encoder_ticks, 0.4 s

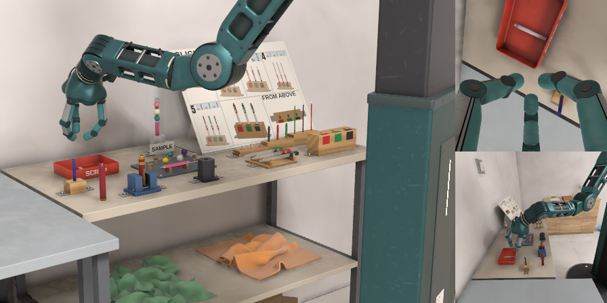R joints -9 29 70 -40 -52 -129, 668 8 122, 32 -12 -94, -81 47 -34, 21, tips 0 -19 152, 16 9 152, -16 9 152. Torso joints 714. Base. Camera -514 1266 504, 51 -82 -24, -85 -53 0
1951,2380,2844,1594,1455,578,21,0,-19,152,16,9,152,-16,9,152,714,0,0,2048

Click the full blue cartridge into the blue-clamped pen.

1917,2471,2792,1704,1239,528,21,0,-19,152,16,10,152,-16,10,152,714,0,0,2048
